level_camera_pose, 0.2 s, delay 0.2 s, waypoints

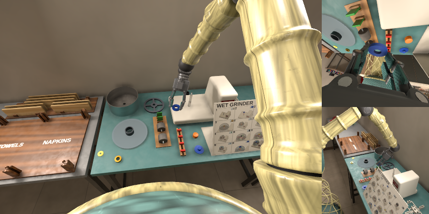R 86 584 568, -22 78 -58, 93 0 -35, 46. Base. Camera 1614, 0 72 69, 100 0 0
R521646392478578442593500465046 B500500500

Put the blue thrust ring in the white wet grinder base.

R539638412480578441595500468042
